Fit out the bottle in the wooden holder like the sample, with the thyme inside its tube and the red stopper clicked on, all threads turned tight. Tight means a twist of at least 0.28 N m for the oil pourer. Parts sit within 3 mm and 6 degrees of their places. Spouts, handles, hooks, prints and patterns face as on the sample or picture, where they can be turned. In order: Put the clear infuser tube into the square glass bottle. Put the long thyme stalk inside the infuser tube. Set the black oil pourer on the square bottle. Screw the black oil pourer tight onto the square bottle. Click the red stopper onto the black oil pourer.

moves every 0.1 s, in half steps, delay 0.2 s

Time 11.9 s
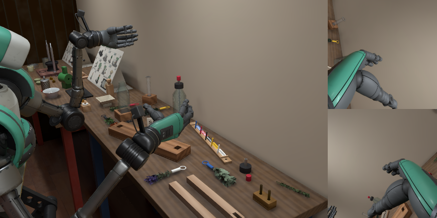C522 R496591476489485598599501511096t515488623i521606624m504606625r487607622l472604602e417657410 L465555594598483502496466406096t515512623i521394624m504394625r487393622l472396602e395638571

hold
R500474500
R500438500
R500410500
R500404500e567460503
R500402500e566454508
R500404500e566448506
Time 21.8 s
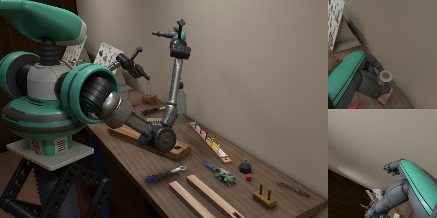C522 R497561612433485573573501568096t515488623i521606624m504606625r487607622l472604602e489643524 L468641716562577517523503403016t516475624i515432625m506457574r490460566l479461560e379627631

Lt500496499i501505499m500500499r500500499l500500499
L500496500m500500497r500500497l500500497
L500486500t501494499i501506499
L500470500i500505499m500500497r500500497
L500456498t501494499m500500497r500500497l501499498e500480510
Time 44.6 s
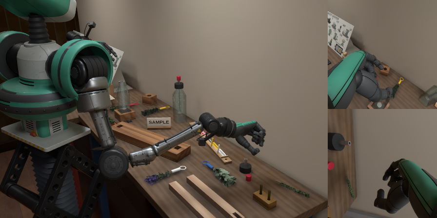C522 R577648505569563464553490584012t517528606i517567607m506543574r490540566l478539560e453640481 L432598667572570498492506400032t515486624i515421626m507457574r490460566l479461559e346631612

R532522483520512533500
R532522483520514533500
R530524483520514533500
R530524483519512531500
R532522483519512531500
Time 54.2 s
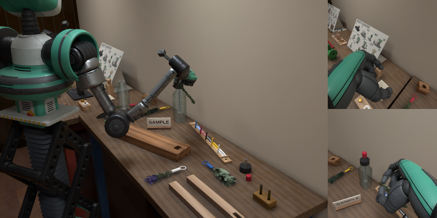C522 R508618605469583546564482575000t518535606i519556608m506544568r490542560l479540554e448638550 L388601707569572506500509400032t515486624i515421626m507457574r490460566l479461559e307633646

R430450568525476514500t500503499r500500499l500500499 L545520430503522504500
R430454568521478515500t500504498m500500498 L542516434505522503500
R432460566517482520500r500500498l500501498 L526510457
R432464566516488522500m500501498 L509504482500506502500
R430468568512494526500i501495497 L500500498
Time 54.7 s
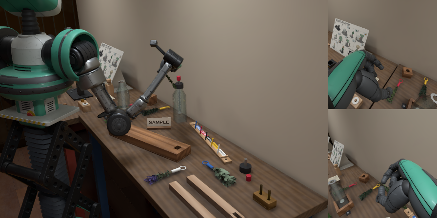C522 R489605623449568553548472583000t518535606i519556608m507544566r490542559l478540554e448638554 L399606689567574496481512403032t515486624i515421626m507457574r490460566l479461559e307636641

R428474568507496529500t500503499i501496498
R428480568503500534500e478508512
R428484568500502536500e486506488
R428488566498506539500m500499501l501500501e488504486
R428488566496506539500e488504490
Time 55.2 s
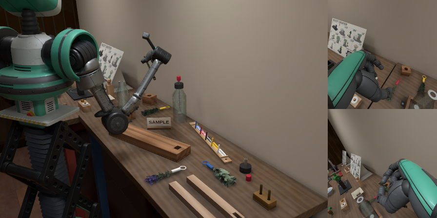C522 R469597640431548554551479583000t518535607i519556608m507545565r490542558l478541552e443641562 L399606688567575495480511403032t515486624i515421626m507457574r490460566l479461559e308636641

R428492568497506535500e489504496
R430496566497506529500m500500499l500500499e493502495
R435506561497504519500r500501499e497500494
R443512552499502508500e494502501
R459514537
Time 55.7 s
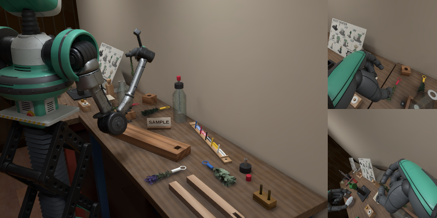C522 R450594658422528556558499581000t518535607i519556608m507544565r490542558l478541553e440641560 L399606688567575495480511403032t515486624i515421626m507457574r490460566l479461559e308636641

R476510524
R488504512l500500501
Rt500502499i500497498m500500501r500499502
Rm500500502l501499502
Rm500500503r500499502
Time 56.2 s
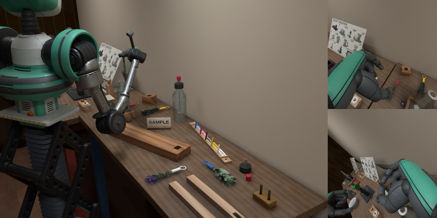C522 R441596665422526556558500581000t518535607i519556608m507544565r490543557l478541552e439642561 L399606688567574495480511403032t515486624i515421626m507457574r490460566l479461559e308636641

R498502502
R489510508
R480520515e498500486
R475524518e507498479
R474524516e503498483
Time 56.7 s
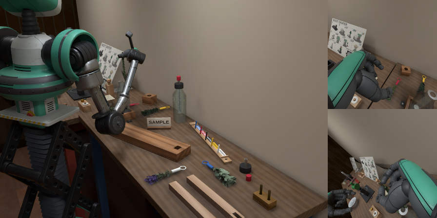C522 R440597666422526557559500581000t517535606i519556608m507544568r490541560l479540554e438642561 L399606688567574495480511403032t515486624i515421626m507457574r490460566l479461559e308636641

R483516511
hold
hold
hold
hold
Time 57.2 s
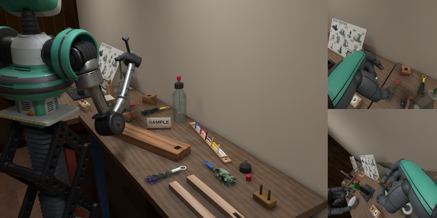C522 R436601669422526557559500581000t517535606i519556608m507544568r490541560l479540554e438642558 L399606688567574495480511403032t515486624i515421626m507457574r490460566l479461559e308636641

R500502498
R500506498
R500510500
R500510500
R500510500
R500508500
R500506500
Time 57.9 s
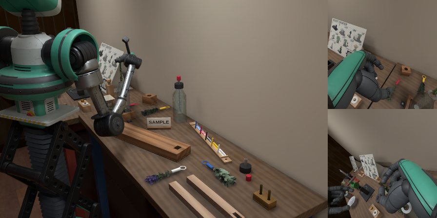C522 R436603669422526557559500581000t517535606i519556608m507544568r490541560l479540554e438642557 L399606688567574495480511403032t515486624i515421626m507457574r490460566l479461559e308636641

hold
hold
hold
R500510500
R500524498
R501542496
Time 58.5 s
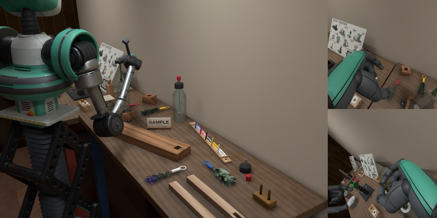C522 R436605669422526557559500581000t517535606i519556608m507544568r490541560l479540554e437642556 L399606688567574495480511403032t515486624i515421626m507457574r490460566l479461559e308636641

R503556495
R505562493495500495500
R503562493490500485500
R503558493484500478500
R501552496482500477500
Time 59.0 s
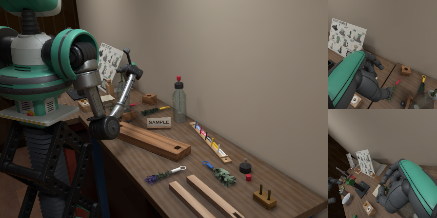C522 R437618668423530556559500581000t517535607i519556608m507544568r490541560l479540554e434643550 L399606688567574495480511403032t515486624i515421626m507457574r490460566l479461559e308636641

R502544498487500484500
R502536500495500493500
R500522500497500496500
hold
hold
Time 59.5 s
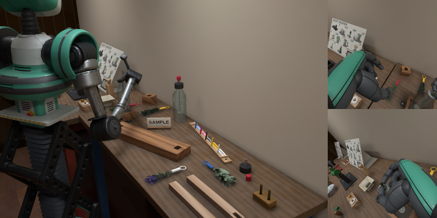C522 R437630667428545552558500581001t517534607i519556608m507544568r490541560l479540554e436642547 L399606688567574495480511403032t515486624i515421626m507457574r490460566l479461559e308636641

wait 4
R500498500
hold
hold
hold
Rt500502499i500499499
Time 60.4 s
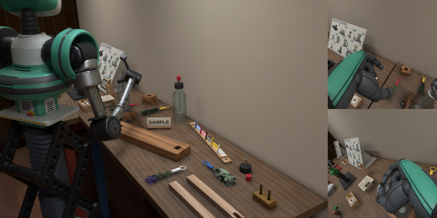C522 R437630667428546552559500581001t517534607i519556608m507544568r490541560l479540554e436642546 L399606688567574495480511403032t515486624i515421626m507457574r490460566l479461559e308636641

Rt499500500i500499500
Rt500499500i500501500
Rt500498500i500502500
Rt501497500i500503499
Rt500497500i499503500
Rt500496500i499506500m500500503r500500502l500500502
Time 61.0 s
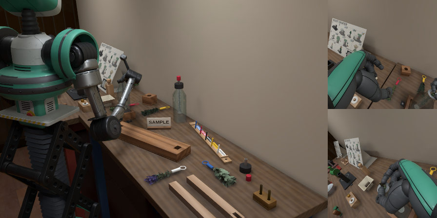C522 R437630667428546552559500581002t517533607i519557608m507544568r490541560l479540554e436642546 L399606688567574495480511403032t515486624i515421626m507457574r490460566l479461559e308636641

Rt500498500m500500502r500500503l500498503
Rm500501503r500500503
Rm500500504l501499503
Ri500501500r500500502
Rr500500502
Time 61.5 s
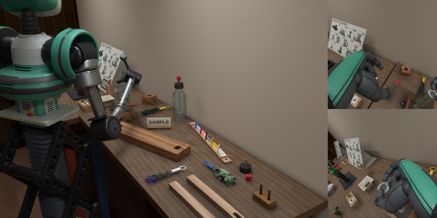C522 R437630667428546552559500581010t517529607i518564608m507544570r490541562l478539557e436642546 L399606688567574495480511403032t515486624i515421626m507457574r490460566l479461559e308636641

Rl500500501
Rr500499501
Rr500499501
Rm500500501
R504494497r500500501
R511476490r500500501
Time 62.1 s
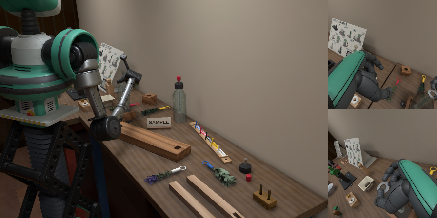C522 R437630667428546552559500581010t518529607i518565608m507544574r490540565l479538559e436642546 L399606688567574495480511403032t515486624i515421626m507457574r490460566l479461559e308636641

R520458485
R525450482
R524452484
R515472490
hold
